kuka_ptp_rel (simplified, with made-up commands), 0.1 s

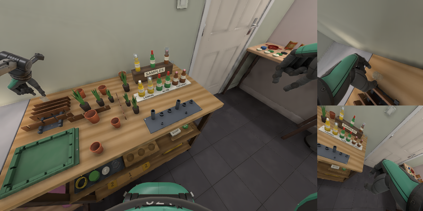R joints 145 102 -108 126 -90 84 -164, 391 -370 272, 0 0 -100, 98 18 0, 10, tips 15 29 125, 15 65 125, 6 43 74, -10 40 66, -21 39 59. L joints 90 56 -92 42 57 -71 77, 563 660 72, 0 0 -100, -11 -99 0, 27, tips 15 -18 124, 15 -76 126, 6 -43 74, -10 -40 66, -22 -39 60. Torso joints 253. Base. Head 0 42. Camera 133 0 463, 66 0 -75, 0 -100 0

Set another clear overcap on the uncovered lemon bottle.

R: GRIP(10.3)
L: PTP_REL {A1 -0.69, A2 -0.32, A3 0.10, A4 -0.56, A5 0.06, A6 0.62, A7 0.14}
L: GRIP(27.1)
